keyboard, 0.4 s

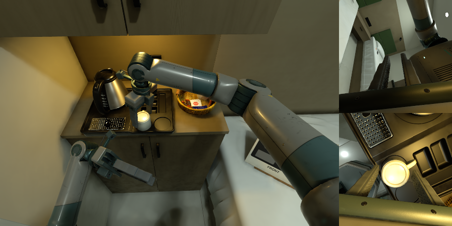R -117 519 453, -12 99 7, 54 0 84, 82. L -61 470 174, 91 -11 -41, -17 -98 -10, 28. Base. Head -2 47. Camera 1467, 0 73 68, 100 0 0

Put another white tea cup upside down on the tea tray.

R> d10 r25 w6 i1 e4
